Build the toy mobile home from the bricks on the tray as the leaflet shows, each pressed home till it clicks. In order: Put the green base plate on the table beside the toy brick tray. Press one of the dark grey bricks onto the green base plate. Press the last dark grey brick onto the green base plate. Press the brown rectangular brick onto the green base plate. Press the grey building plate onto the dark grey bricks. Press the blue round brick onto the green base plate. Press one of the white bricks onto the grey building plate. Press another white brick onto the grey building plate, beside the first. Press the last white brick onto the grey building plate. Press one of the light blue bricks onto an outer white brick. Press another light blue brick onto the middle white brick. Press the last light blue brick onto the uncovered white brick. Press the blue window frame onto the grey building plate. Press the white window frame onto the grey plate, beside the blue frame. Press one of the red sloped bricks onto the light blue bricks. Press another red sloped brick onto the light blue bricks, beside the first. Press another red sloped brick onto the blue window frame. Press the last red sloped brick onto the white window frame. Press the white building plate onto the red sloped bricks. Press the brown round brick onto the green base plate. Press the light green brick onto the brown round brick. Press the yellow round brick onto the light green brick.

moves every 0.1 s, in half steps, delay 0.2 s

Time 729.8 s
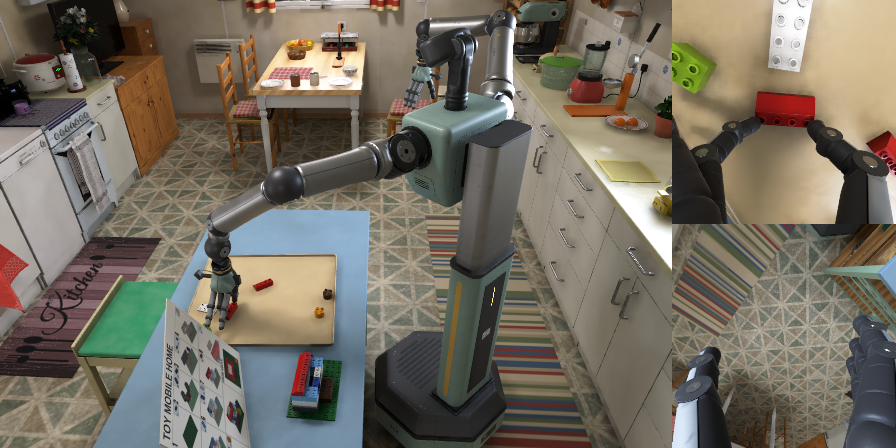C534 R586680748500600501424500435126t500425645i523574647m500574647r477574647e648598700 L407769533500600500527500596045t500532645i523397629m500470647r477398629e467649514

Lt500492498i500506505m500513497r500505504
Lt500492498i500506505m500512497r500506505
Li500506505m500513497r500505504
Lt500491498i500506505m500515496r500506504
L512488493t500490497m500516495r500507505
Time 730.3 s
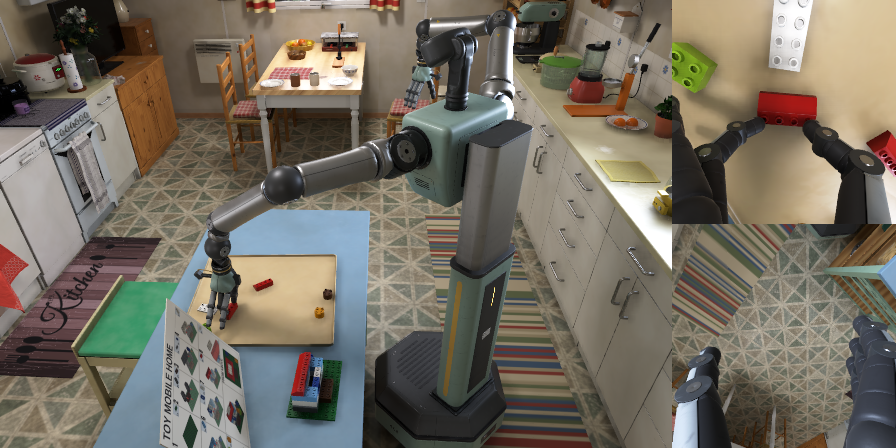C534 R586680748500600501424500435126t500425645i523574647m500574647r477574647e648598700 L407768533500600500527500596038t500528645i523403634m500473646r477402633e467649514

L512476493t500489497m500517495r500507504
L515464493i500502501r500506504e496478511
L523460494i500502501r500507504e499474506
L531464494500502503500
L531472491i500504502m500516495r500506503
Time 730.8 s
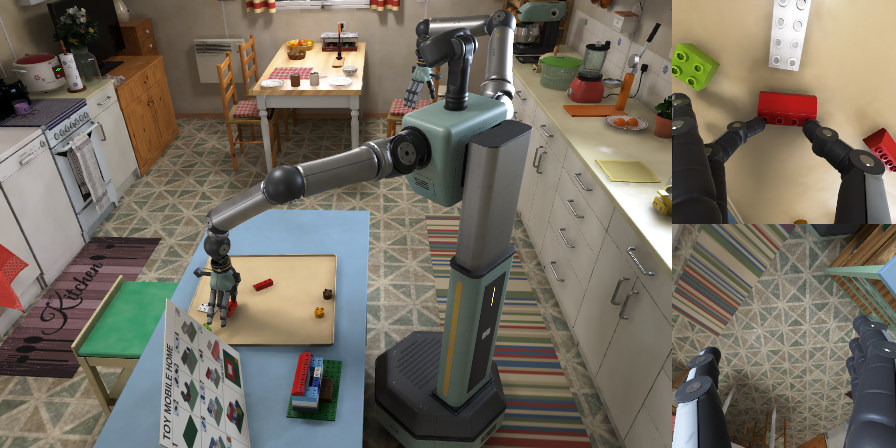C534 R585680748500600501424501435126t500425645i523574647m500574647r477574647e648598700 L407766533500600500526500596037t500528645i523409639m500473646r477411639e467647513

L530476489i500505503r500505503
L538476490500494500500t500490497i500506503r500505503
L557474485501472502500i500505503r500504502
L577474478501452502500
L584478474502438499500i500504502r500502501
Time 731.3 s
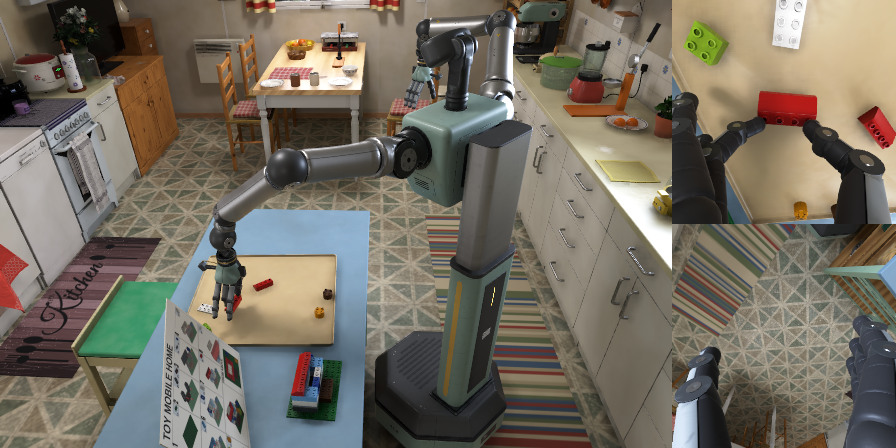C534 R586680748500600501424501435126t500425645i523574647m500574647r477574647e648598700 L415758531499600500521501598037t500528645i523416642m500474646r477420644e473631511

L585482476502432499500
L585486476502430499500
L584488474502430499500
L586488473500428497500i500502500
L584488474499430498500
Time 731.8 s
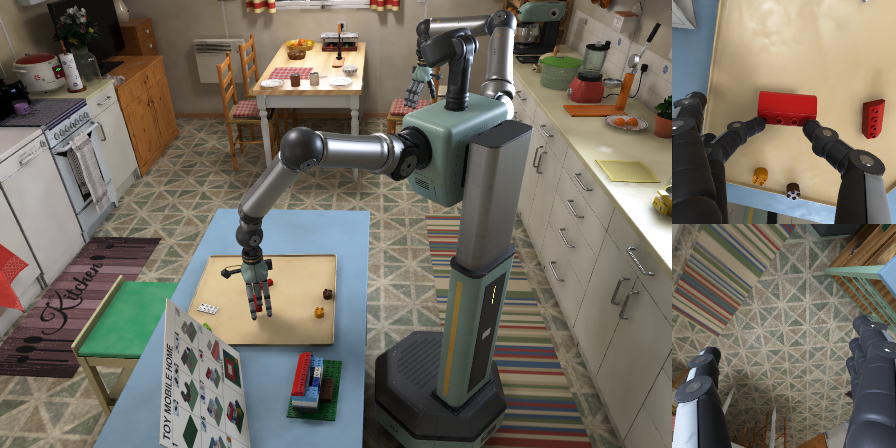C534 R586680748500600501424500435126t500425645i523574647m500574647r477574647e648598700 L437753525499600500461499592037t500528645i523420645m500473646r477422645e484617505

L586488473500430500500
L586488473502430499500
L586488473502430499500
L580488470500432500500
L577488462499430498500
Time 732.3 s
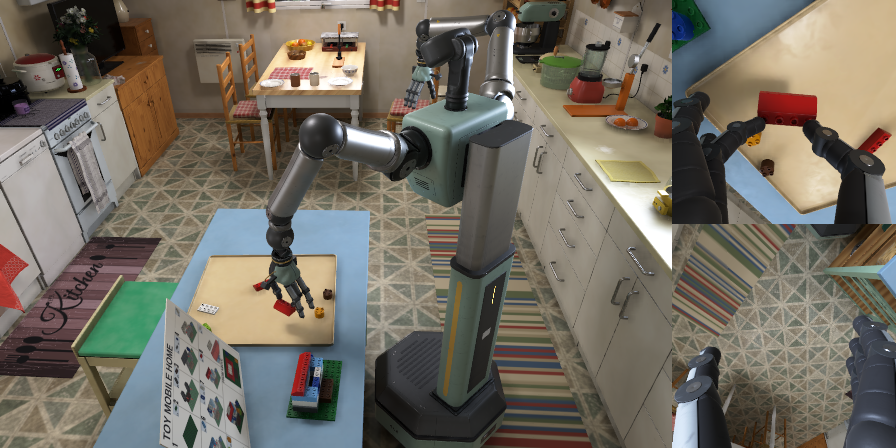C534 R586680748500600501424500435126t500425645i523574647m500574647r477574647e648598700 L458749518499600500415499552037t500528645i523422645m500473646r477422645e494610501

L571486451502430499500
L560484440500432500500e542490482
L548484429500430500500e540494483
L534486420500430500500
L517486415499432498500
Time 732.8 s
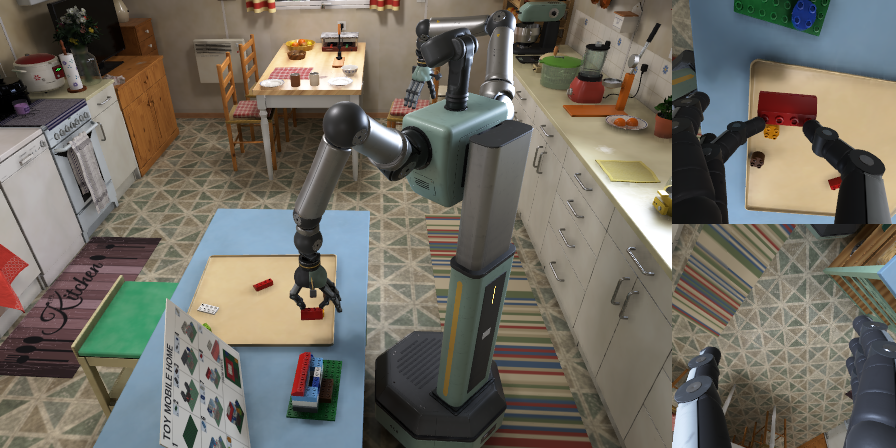C534 R586680748500600501424500435126t500425645i523574647m500574647r477574647e648598700 L477746507499600499401499488037t500528645i523422645m500473646r477422645e508603497

L504488415500430500500
L497488416500430500500
L493488414500430500500
L492488412499430498500
L493488414499430498500
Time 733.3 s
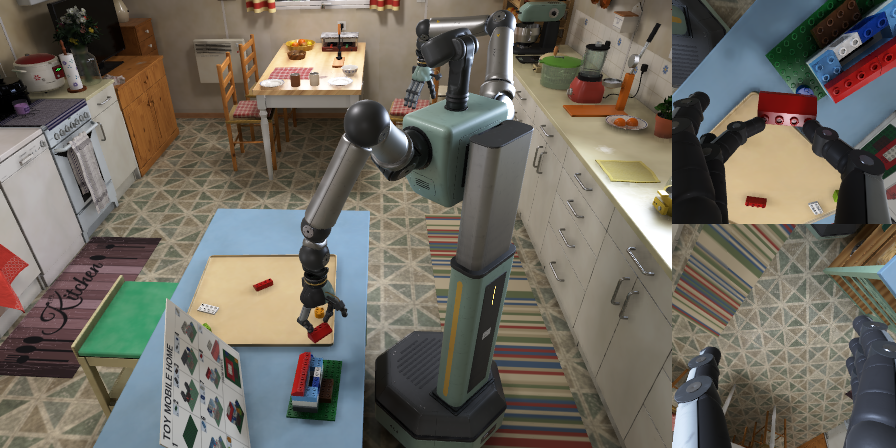C534 R586680748500600501424500435126t500425645i523574647m500574647r477574647e648598701 L481742484499600499430499428037t500528645i523422645m500473646r477422645e518601494

L491490415498434501500
L493494414498450501500e494536477
L494498418500468500500
L495504433500486500500
L496512450
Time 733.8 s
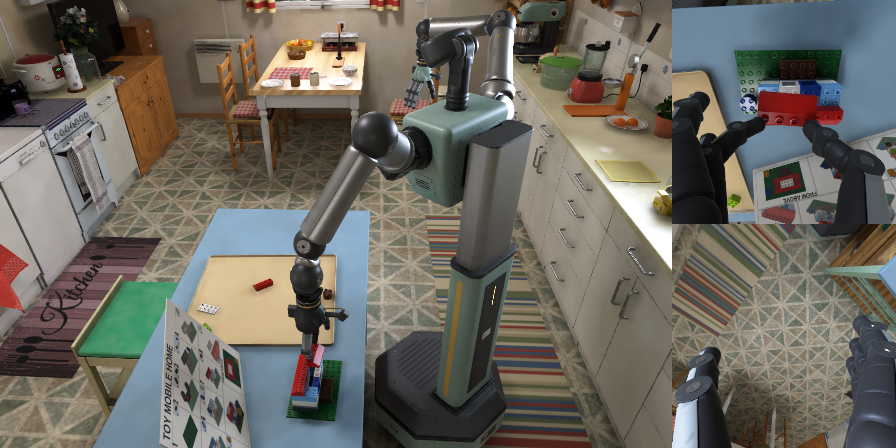C534 R586680748500600501424500435126t500425645i523574647m500574647r477574647e648598701 L478739458500600499487499401037t500528645i523422645m500473646r477422645e522609487

L499520473
L501522489
L503512495
hold
hold
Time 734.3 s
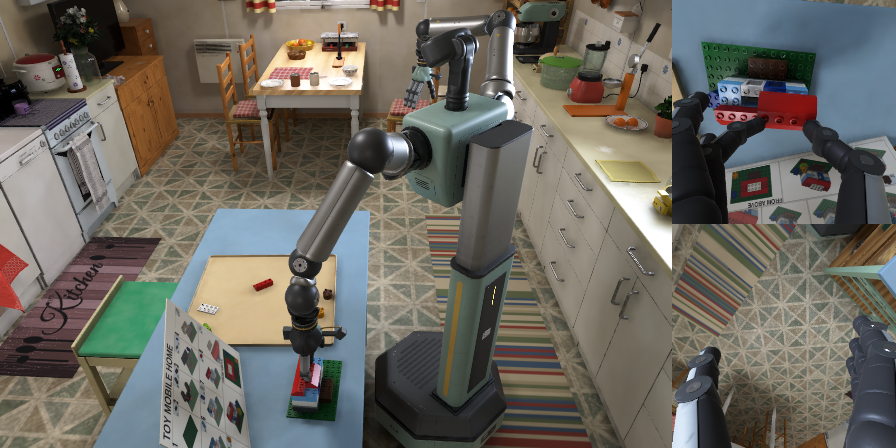C534 R586680748500600501424500435126t500425645i523574647m500574647r477574647e648598701 L476743448501600499491499400037t500528645i523422645m500473646r477422645e519614485

hold
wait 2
L501502502
hold
L503500500
hold
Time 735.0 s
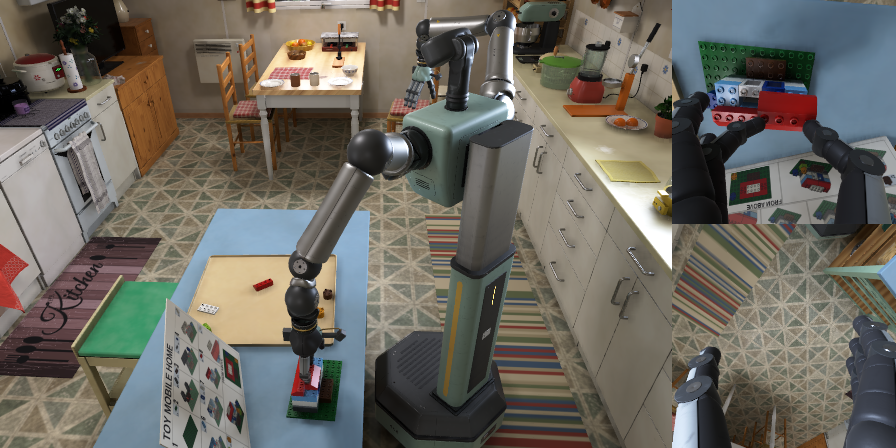C534 R586680748500600501424500435126t500425645i523574647m500574647r477574647e648598701 L476743448500600498491498400037t500528645i523422645m500473646r477422645e519614485

hold
L500506497501498502500
L499512498
L500520500500500503500
L500526500
L500522503
L501514504
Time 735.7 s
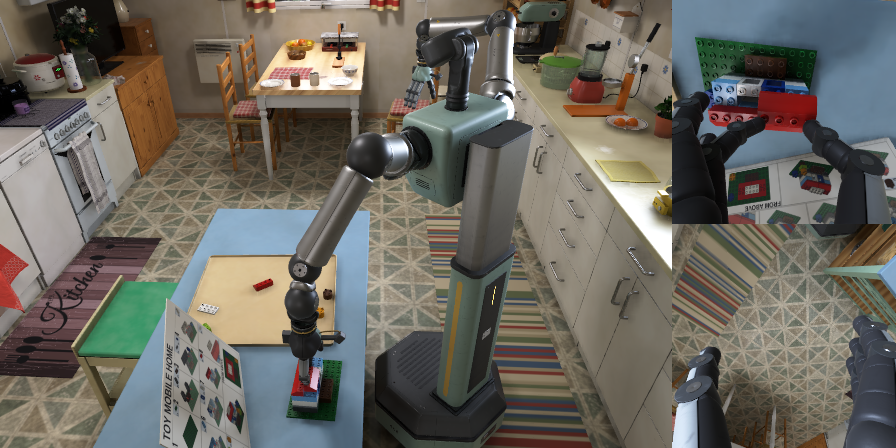C534 R586680748500600501424500435126t500425645i523574647m500574647r477574647e648598701 L475746448499600499492499400037t500528645i523422645m500473646r477422645e519616484

L502512503
L503512500
L502508499
hold
L504502499
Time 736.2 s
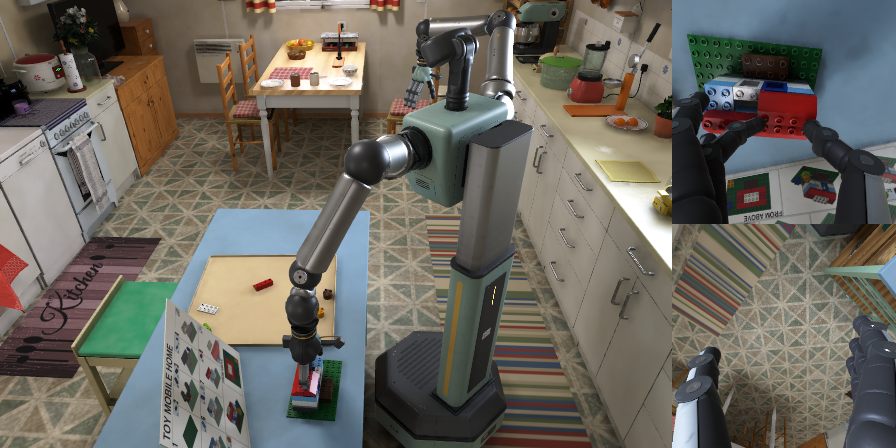C534 R586680748500600501424500435126t500425645i523574647m500574647r477574647e648598701 L475750449499600499492499400037t500528645i523422645m500473646r477422645e517619483

hold
L504504499
L504510499
L504516499
L506520501
L510526503
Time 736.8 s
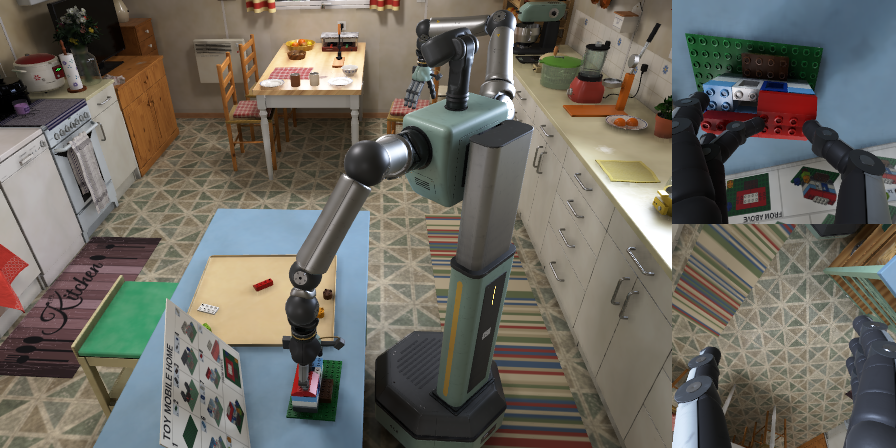C534 R586680748500600501424500435126t500425645i523574647m500574647r477574647e648598701 L475751449499600498492498400038t500528644i523422645m500473646r477422645e517620483

L512530503
L514530502
L512530503
L512530503
hold
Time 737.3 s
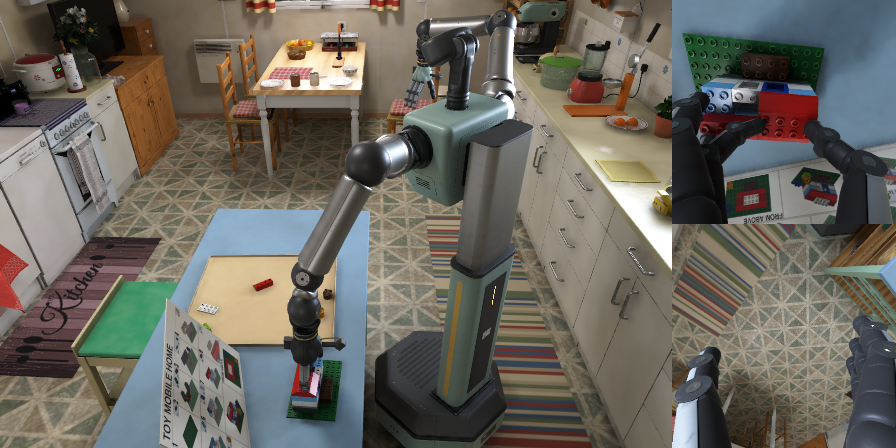C534 R586680749500600500424500435126t500425645i523574647m500574647r477574647e648598701 L475752449498600498492498400038t500529644i523422645m500474644r477422645e517621483

hold
L507512499
L503496498t500489498m500514498
L500494497t500493499i500494497m500509499r500494497
Lt500501500i500484492m500500501r500486492
Lt500506501i500480488m500494501r500481489
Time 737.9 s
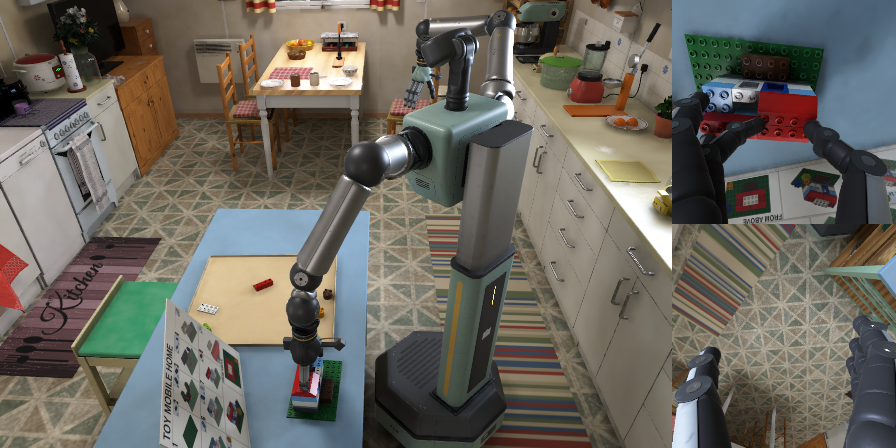C534 R585679748500600501424501435126t500425645i523574647m500574647r477574647e648598700 L475751448499600499492499400038t500529644i523422645m500473645r477422645e517620483

Lt500507501i500483489m500492501r500483489
Li500489491m500493501r500487490
Li500493494
Lt500501500m500499500r500496496
L502500499r500497498
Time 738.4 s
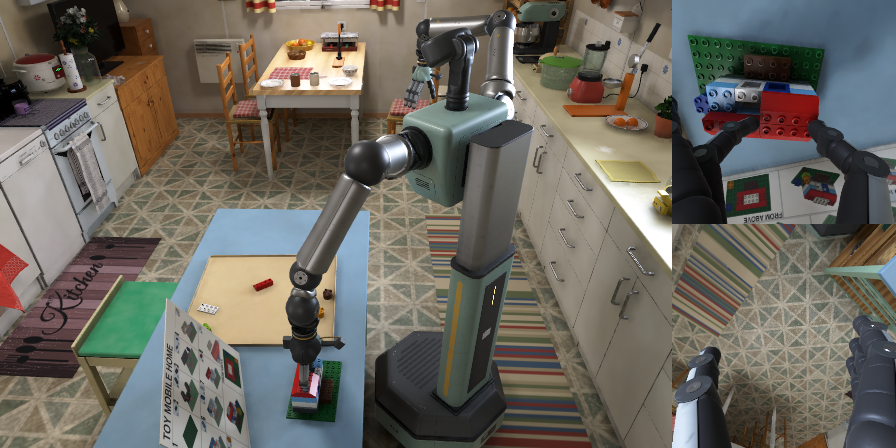C534 R586680748500600501424500435126t500425645i523574647m500574647r477574647e648598701 L475751449499600499492498400050t500534645i523400632m500467647r477402633e517619483

L503488500
L505474503
L505466516r500497497
L506462531500502500500t500502500m500499500
L504470548500514500500t500503500m500497500
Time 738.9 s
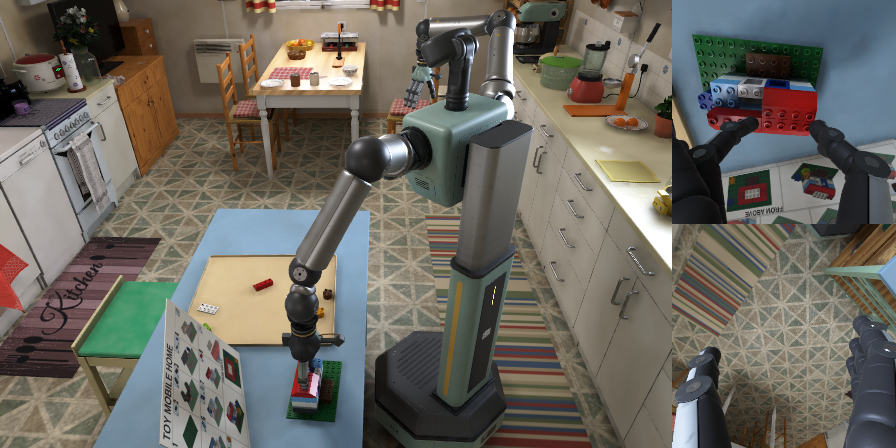C534 R586679748500600501424501435126t500425645i523574647m500574647r477574647e648598701 L475747449499600498492498400051t500535645i523398629m500467647r477400631e518617484

L504482560500528500500
L504494566502548499500
L503500569502564499500
L505504567502570499500
L505506567501572502500e468492518
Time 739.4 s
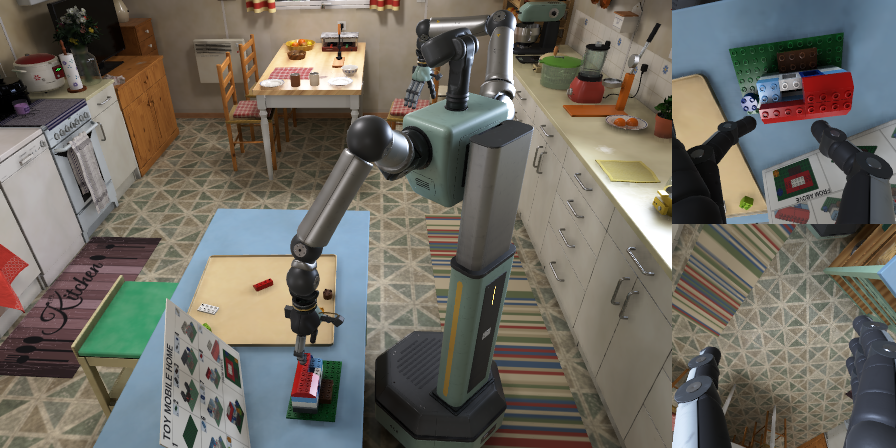C534 R586680748500600501424500435126t500425645i523574647m500574647r477574647e648598701 L475741465499600499464499407056t500537645i523398629m500464647r477398629e519608489

L505506567501572502500e467496516
L506506566500572500500e461498518
L502506567500572500500e458500521
L498508568500572500500e456502519
L495508568500572500500
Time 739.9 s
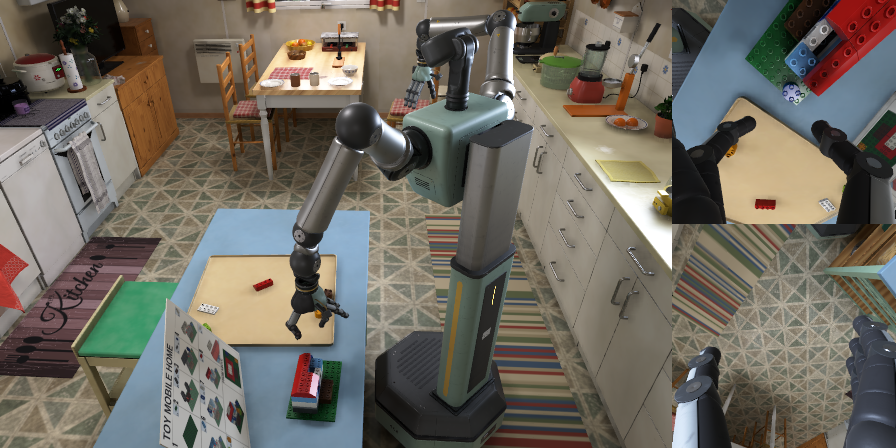C534 R586680748500600501424500435126t500425645i523574647m500574647r477574647e648598701 L475743485499600500410499457056t500537645i523398629m500464647r477397629e512602496

L492506567500572500500
L489506567500572500500
L487506564500570500500
L480508562500572500500
L476508560500572500500
